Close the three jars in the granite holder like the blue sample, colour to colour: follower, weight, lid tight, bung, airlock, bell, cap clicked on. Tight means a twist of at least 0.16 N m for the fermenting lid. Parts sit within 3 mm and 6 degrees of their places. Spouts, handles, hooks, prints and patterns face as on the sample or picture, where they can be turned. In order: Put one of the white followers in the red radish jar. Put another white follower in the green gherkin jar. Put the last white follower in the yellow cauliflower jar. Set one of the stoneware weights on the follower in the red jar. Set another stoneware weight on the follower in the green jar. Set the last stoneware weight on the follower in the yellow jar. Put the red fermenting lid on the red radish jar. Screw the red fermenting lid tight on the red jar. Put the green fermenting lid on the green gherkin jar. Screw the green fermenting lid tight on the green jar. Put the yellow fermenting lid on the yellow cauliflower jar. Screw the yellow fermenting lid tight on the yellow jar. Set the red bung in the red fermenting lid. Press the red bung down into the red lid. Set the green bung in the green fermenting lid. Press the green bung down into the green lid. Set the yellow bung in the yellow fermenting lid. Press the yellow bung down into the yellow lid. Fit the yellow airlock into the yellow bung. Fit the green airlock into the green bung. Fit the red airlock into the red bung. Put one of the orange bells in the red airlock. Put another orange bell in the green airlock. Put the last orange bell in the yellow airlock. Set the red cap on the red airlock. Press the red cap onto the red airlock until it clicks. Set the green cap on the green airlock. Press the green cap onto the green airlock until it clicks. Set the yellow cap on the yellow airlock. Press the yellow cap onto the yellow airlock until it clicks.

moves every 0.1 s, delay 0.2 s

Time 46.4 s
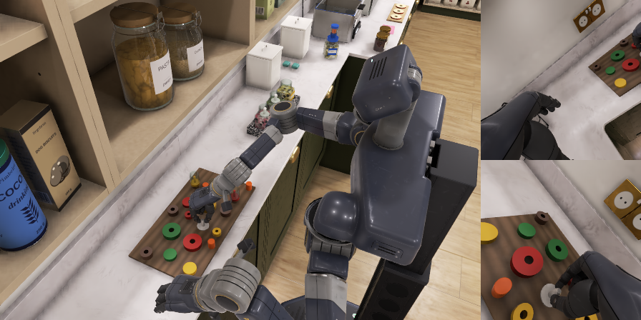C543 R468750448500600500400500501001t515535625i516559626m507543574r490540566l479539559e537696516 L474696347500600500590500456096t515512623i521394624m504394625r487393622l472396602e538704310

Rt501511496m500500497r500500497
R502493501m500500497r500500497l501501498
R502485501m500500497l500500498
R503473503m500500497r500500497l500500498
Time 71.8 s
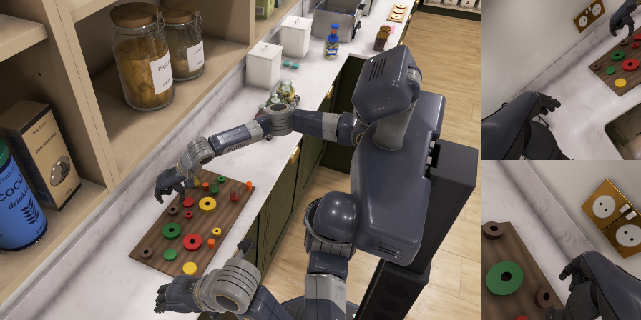C543 R441742463500600500400500501032t515515624i515579626m506544574r490540566l479539559e532693509 L474696347500600500590500456096t515512623i521394624m504394625r487393622l472396602e538704310

R502504500
R502510500
R501517500
R501521500
R502517501
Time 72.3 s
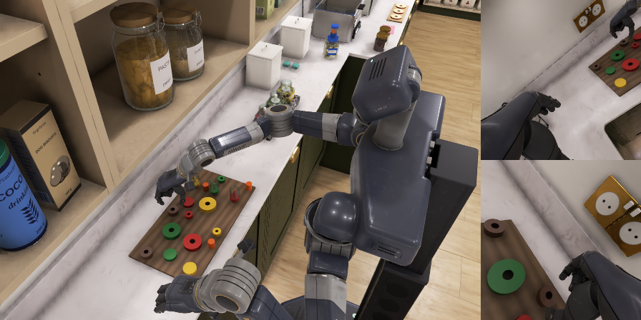C543 R441747463500600500400500501032t515515624i515579626m506544574r490540566l479539559e533696508 L474696347500600500590500456096t515512623i521394624m504394625r487393622l472396602e538704310

R502511500t500505500i500496500
R501505501i500495500
Rt500505500i500494500
Rt500504500i500494500
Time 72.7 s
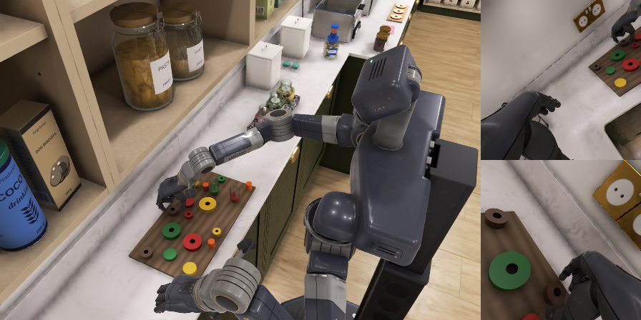C543 R441753463500600500400500501027t515518624i515576626m506544574r490540566l479539559e533699508 L474696347500600500590500456096t515512623i521394624m504394625r487393622l472396602e538704310

R502499500t500504500i500494500
Rt500504500i500494500
Rt500504500i500494500
Rt500502499i500496499
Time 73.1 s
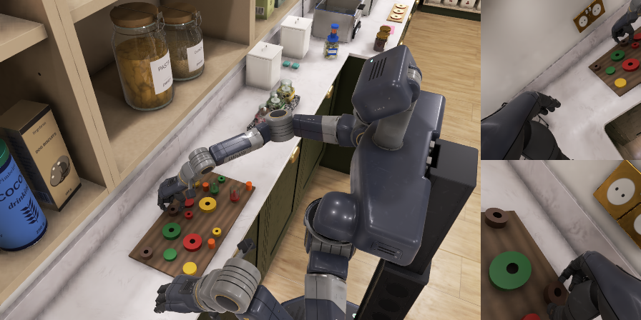C543 R441753463500600500400500501020t515522625i515570626m506544574r490540566l479539559e533699508 L474696347500600500590500456096t515512623i521394624m504394625r487393622l472396602e538704310

Rt500507499i501493498m500500499r500500499l500501499
Rt501511498i502489497m500500497r500500497l501500497
Rt501512497i501489497l501500497
R501498500t501513497i501488497m500500497r500500497l501500497
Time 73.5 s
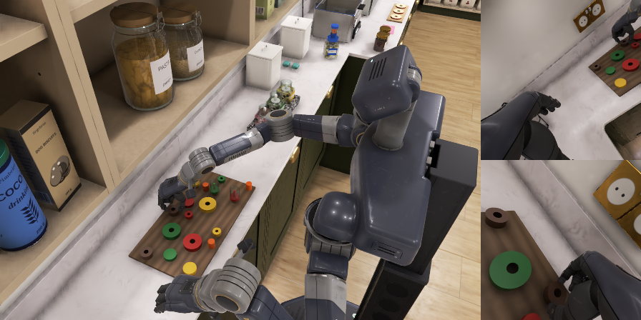C543 R441753463500600500400500501019t515522624i516568625m506544573r490540565l479539558e533699508 L474696347500600500590500456096t515512623i521394624m504394625r487393622l472396602e538704310

R501492500m500500497r500500497l500500498
R502484501m500500497r500500497l500500498e498490502
R504472503t501512498m500500497r500500497l500501498e499485506
R506462505e500484508
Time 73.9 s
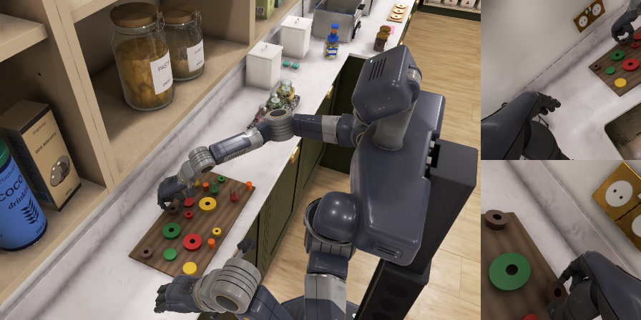C543 R441750463500600500400500501018t515523624i515568625m506544569r491540561l479539555e533697508 L474696347500600500590500456096t515512623i521394624m504394625r487393622l472396602e538704310

R511460509500501500500m500500497r500501497l500501498e504484513
R518462514500503500500e507482518
R527467522500504500500m500500497
R535475529500505500500m500501498r499501499l500501499
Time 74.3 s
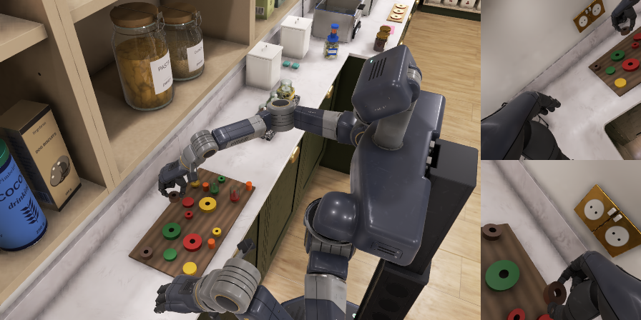C543 R446733466499600500400499503018t515523624i515568625m506544565r491541558l479540552e535689515 L474696347500600500590500456096t515512623i521394624m504394625r487393622l472396602e538704310

R540484533500506499500
R542492535500507499500e532499532
R543496536500507500500m500500499r500501499l500501499
R543497536500507500500
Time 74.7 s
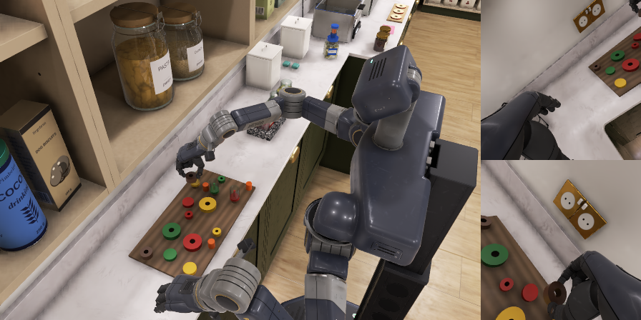C543 R462725480499600500401499512019t515523624i515568625m506545563r490542557l478541551e547688529 L474696347500600500590500456096t515512623i521394624m504394625r487393622l472396602e538704310

R543497536499506499500e541504525
R543497536499506499500e543502522
R542497537500507499500e545504519
R541497538500507499500e546504515
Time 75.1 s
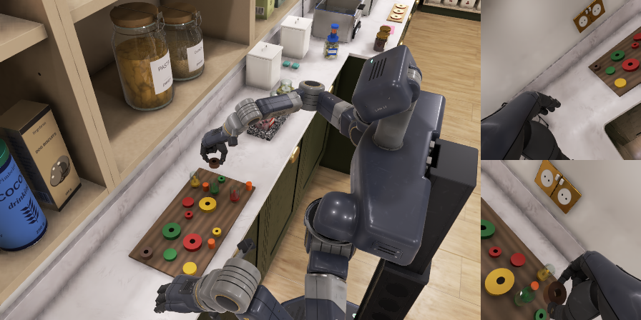C543 R481724496499600500402499522018t515523624i515568625m506545563r490542556l478542551e566689541 L474696347500600500590500456096t515512623i521394624m504394625r487393622l472396602e538704310

R539497540500507499500e548505512
R537496541500507500500e548504508
R535496542500507500500e549504505
R533496543500507500500e546503501
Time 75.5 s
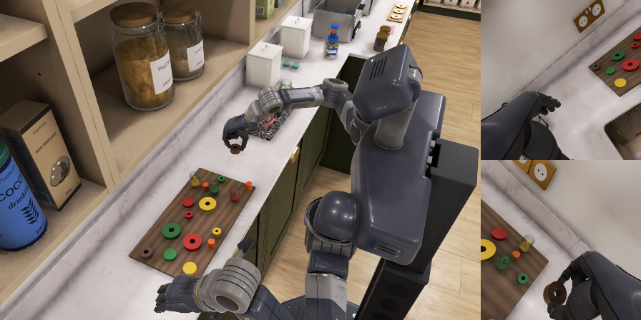C543 R498723514499600500406500533018t515523624i515568625m506545563r490542556l478542551e588692546 L474696347500600500590500456096t515512623i521394624m504394625r487393622l472396602e538704310

R531496545500507499500e542503498
R529497546500507499500e540502496
R527496547500507500500e535501494
R525496548500507500500e529502493
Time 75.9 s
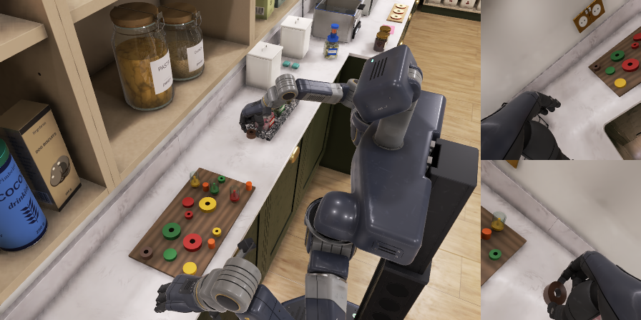C543 R513721536500600499410500544018t515523624i515568625m506545563r490542556l478542551e608693545 L474696347500600500590500456096t515512623i521394624m504394625r487393622l472396602e537704310

R523496549501507499500e523501494
R521496551501507499500e519500495
R519496551500507500500e515499496
R518496551500507500500e509496498
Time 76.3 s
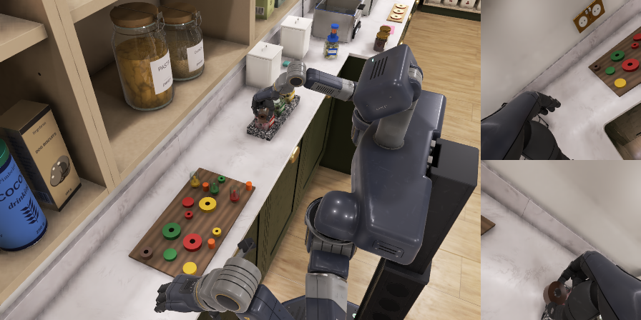C543 R522720556500600500415500552018t515523624i515568625m506545563r490542556l478542551e619694543 L474696347500600500590500456096t515512623i521394624m504394625r487393622l472396602e538704310

R517495551501507500500e506496499
R517495551501508500500e501494501
R517496551500508500500e498495502
R517496551500507500500e495494503
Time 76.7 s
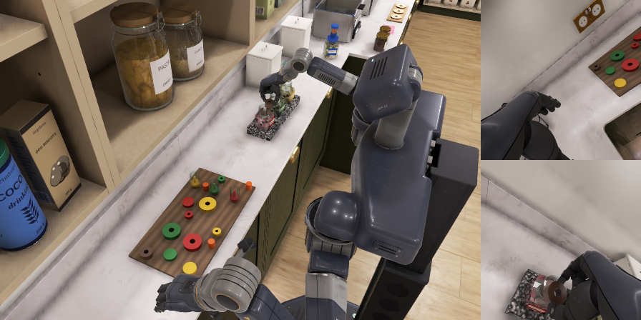C543 R530718579500600500421500562018t515523624i515568625m506545563r490542556l478542551e622692542 L474696347500600500590500456096t515512623i521394624m504394625r487393622l472396602e537704310

R516497547501506500500e494494503
R513500540501506500500e493495503
R508505525
R504509511501502500500
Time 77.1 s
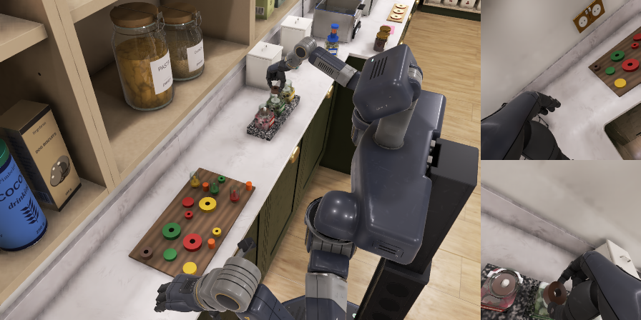C543 R537718602500600499428501570018t515523624i515568625m506545563r490542556l478542551e619689544 L474696347500600500590500456096t515512623i521394624m504394625r487393622l472396602e537704310

R502507502
R501502499
hold
hold
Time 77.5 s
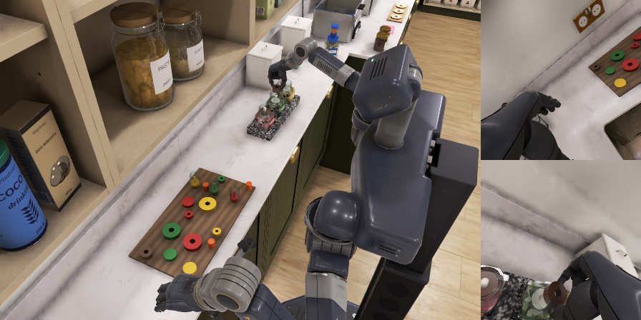C543 R537720603500600500429500570018t515523624i515568625m506545563r490542556l478542551e618691543 L474696347500600500590500456096t515512623i521394624m504394625r487393622l472396602e538704310

hold
hold
R500499498
hold
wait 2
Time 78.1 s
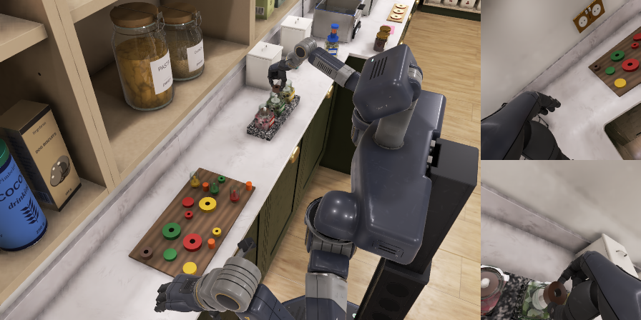C543 R537720603500600500429500570018t515523624i515568625m506545563r490542556l478542551e618691543 L474696347500600500590500456096t515512623i521394624m504394625r487393622l472396602e538704310

R501503499
R501507499
R501508499
R501508499
R501507499
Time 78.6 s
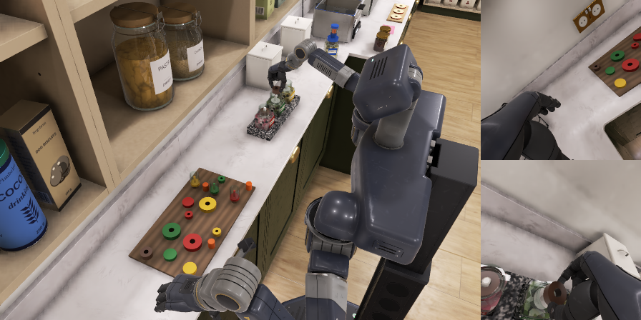C543 R537723603500600500429500570018t515523624i515568625m506545563r490542556l478542551e619692543 L474696347500600500590500456096t515512623i521394624m504394625r487393622l472396602e538704310

R501506500
R501503500
Rt501510498i501492498r500501500
R501499499t500503500i500497500r500501500
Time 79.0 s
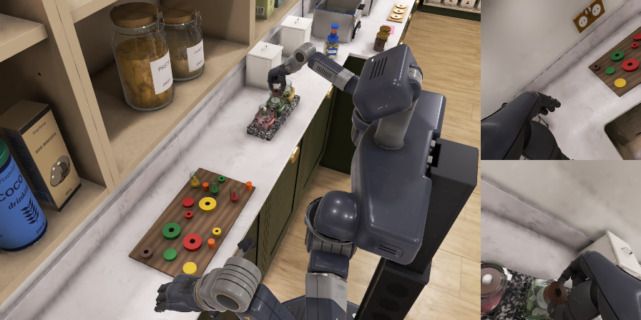C543 R537726603500600500429500570018t515523624i515568625m506545563r490542556l478542551e619694543 L474696347500600500590500456096t515512623i521394624m504394625r487393622l472396602e538704310

Rt500499500i500501500r500499500
Rt500498500i500502500r500499500
Rt500497500i500503500
Rt500496500i500504500
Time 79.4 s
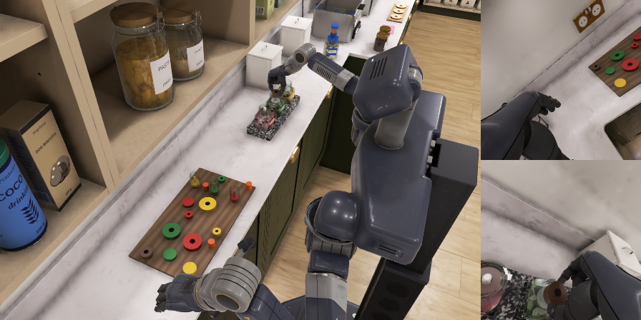C543 R537726603500600500429500570021t515521625i515570626m506545563r490542556l478542550e619694543 L474696347500600500590500456096t515512623i521394624m504394625r487393622l472396602e538704310

Rt500495500i500506500m500499505r500500503l500498504
Rt500497500m500499506r500499503l500499503
Rm500501507r500499507l501498505
Rm500500506l501499502
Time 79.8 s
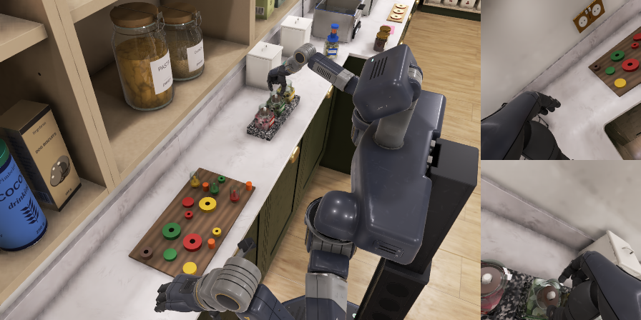C543 R537726603500600500429500570028t515517625i515575626m506544565r490542558l478541552e619694543 L474696347500600500590500456096t515512623i521394624m504394625r487393622l472396602e538704310

Rm500500505l500500502
Rr500500502l500500502
Rm500500502r500500502
Rl500500502
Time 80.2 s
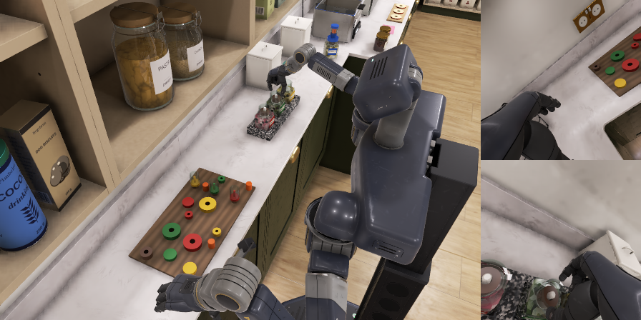C543 R537726603500600500429500570029t515516625i515577625m506544573r490541564l478540556e619694543 L474696347500600500590500456096t515512623i521394624m504394625r487393622l472396602e538704310

Rr500500502l500500502
R501498499t500498500i500502500
R501493499
R500487498t500499500
R497482488500498501500l501499501e502490502
R494481476500497501500
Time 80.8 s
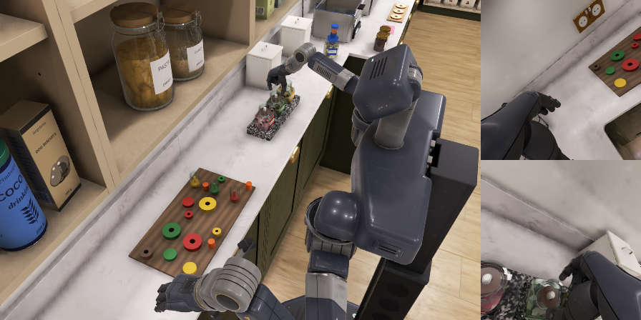C543 R537724603500600500429500571031t515515625i515579625m506544574r490541566l478540559e618693543 L474696347500600500590500456096t515512623i521394624m504394625r487393622l472396602e538704310

R490490463500495500500
R486500454500494500500
R485506450499494500500e504506497
R485506450499493500500e503504498
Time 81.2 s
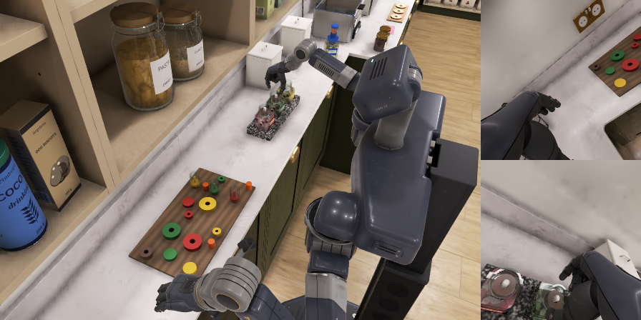C543 R533718590499600500425499566031t515515625i515579625m506544574r490541567l479539560e621693542 L474696347500600500590500456096t515512623i521394624m504394625r487393622l472396602e537704310

R485506450500493500500e499505499
R485506450500493500500e496506500
R485505450499493500500e494506501
R485506450499493500500e490505502
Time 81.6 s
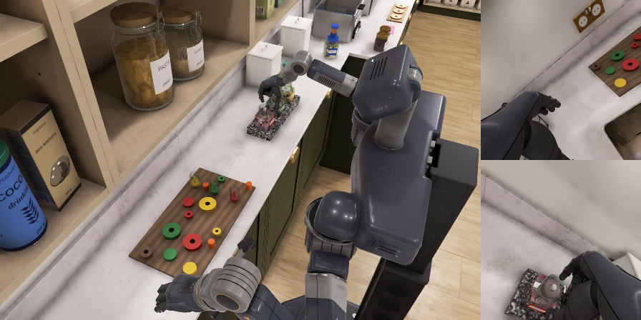C543 R526721568500600500419499558031t515515625i515579625m506544574r490541567l479539560e621695542 L474696347500600500590500456096t515512623i521394624m504394625r487393622l472396602e537704310

R485506450500493500500e486504503
R485506450500494500500e483501505
R483505451500494500500
R482505451500493500500
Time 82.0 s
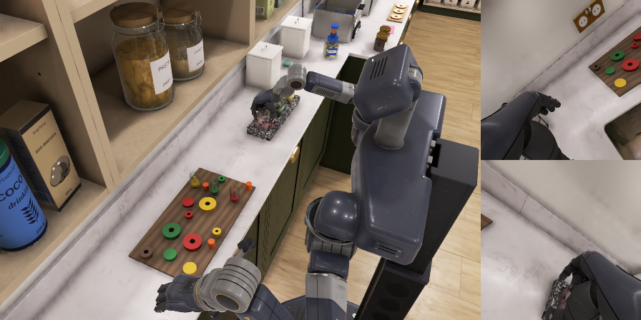C543 R518724543500600500413500548031t515515625i515579625m506544574r490541567l479539560e616696543 L474696347500600500590500456096t515512623i521394624m504394625r487393622l472396602e537704310

R481506452499493500500e469501505
R479506453499493500500e464499504
R478506453500493500500e459500502
R478506453500493500500e456500500
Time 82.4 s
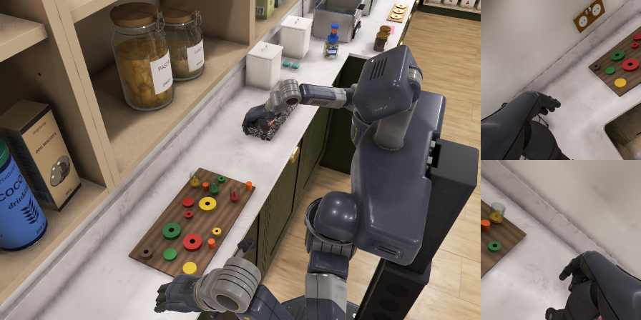C543 R510727524500600500408500540031t515515625i515579625m506544574r490541567l479539560e602696545 L474696347500600500590500456096t515512623i521394624m504394625r487393622l472396602e537704310

R476506454500493500500e454500497
R475505455500494501500e453500493
R474505456500494501500e453500489
R473506457499493500500e454500486
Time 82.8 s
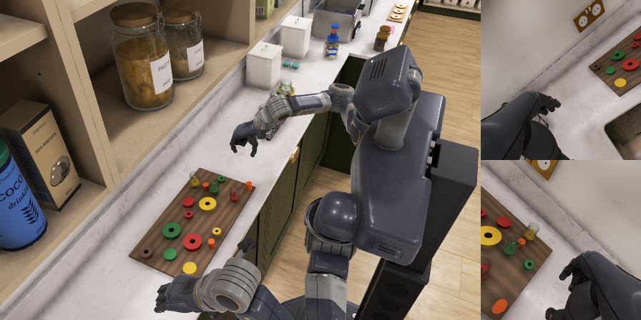C543 R499730503500600500405500530031t515515625i515579625m506544574r490541567l479539560e581696544 L474696347500600500590500456096t515512623i521394624m504394625r487393622l472396602e537704310

R472506458499493500500e455500482
R471505458500493501500e456499479
R470505459500493501500e458498476
R469505460500494500500e461498474
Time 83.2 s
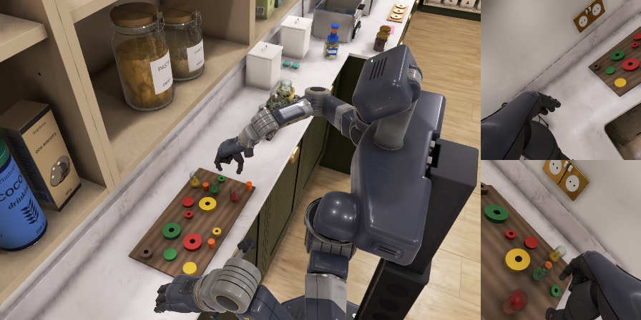C543 R486732484500600500402500520031t515515625i515579625m506544574r490541567l479539560e560696536 L474696347500600500590500456096t515512623i521394624m504394625r487393622l472396602e538704310

R467505461500494501500e463498471
R467505462500494501500e467497471
R466505463499493501500e469498468
R465504463499493501500e472498466
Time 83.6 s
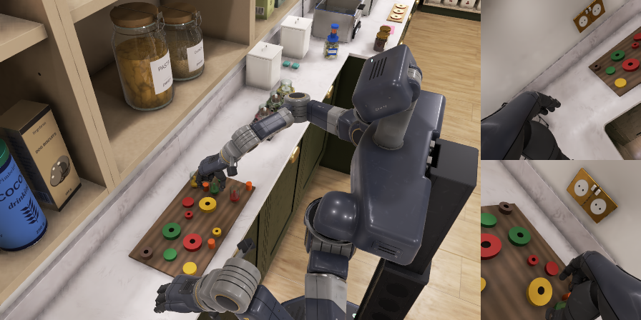C543 R471735466500600500401500511031t515515625i515579625m506544574r490541567l479539560e543694523 L474696347500600500590500456096t515512623i521394624m504394625r487393622l472396602e538704310

R466505463500494501500e473497463
R466505464500494501500e475495461
R465505464500494501500
R465504464500493501500
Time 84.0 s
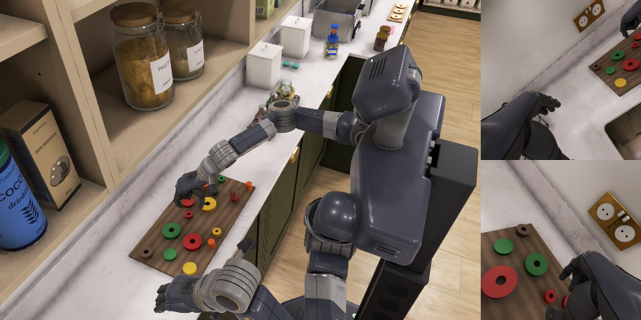C543 R455738449501600500400501500031t515515625i515579625m506544574r490541567l479539560e531693507 L474696347500600500590500456096t515512623i521394624m504394625r487393622l472396602e538704310

R465505463499493501500
R466505465499494501500
R471504470500495501500
R475502475500496502500
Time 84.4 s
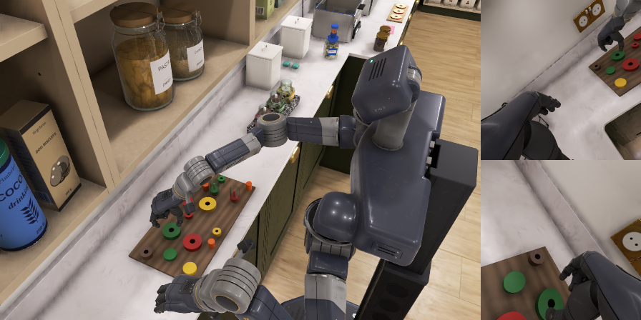C543 R439741432501600500400501490031t515515625i515579625m506544574r490541567l479539560e523691484 L474696347500600500590500456096t515512623i521394624m504394625r487393622l472396602e538704310

R480501481500497502500
R486501487500497501500
R492500493
hold
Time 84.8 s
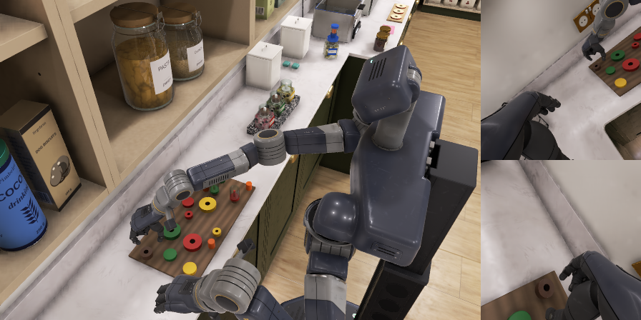C543 R428742421501600500401501484031t515515625i515579625m506544574r490541567l479539560e523688462 L474696347500600500590500456096t515512623i521394624m504394625r487393622l472396602e537704310

hold
hold
hold
hold
